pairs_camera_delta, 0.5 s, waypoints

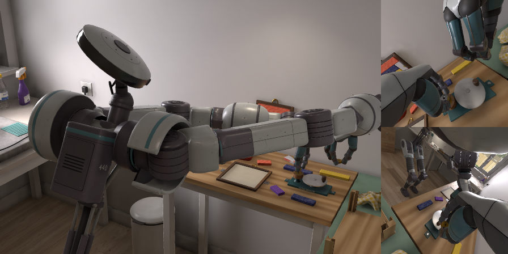R 596 130 1854, -1 91 41, -98 -8 16, 13, tips 22 41 153, 34 72 154, 8 77 154. L 455 162 1945, -1 92 40, -52 34 -78, 17, tips 22 -41 153, 33 -76 154, 9 -80 154. Base. Camera 1015, 1 -92 -40

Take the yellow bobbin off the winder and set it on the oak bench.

R: position x=-1 y=+0 z=+0 grip=-13 thumb thumb_x=+0 thumb_y=+16 thumb_z=-5 index index_x=-1 index_y=-6 index_z=-2 middle middle_x=+0 middle_y=-9 middle_z=-4 | L: position x=-37 y=-40 z=+5 rotation rx=-0.1 ry=+0.0 rz=+0.0 grip=-15 thumb thumb_x=+1 thumb_y=-8 thumb_z=-2 index index_x=-1 index_y=+4 index_z=-1 middle middle_x=+0 middle_y=+4 middle_z=-1 | base forward=+0 left=+0 turn_left=+0.0
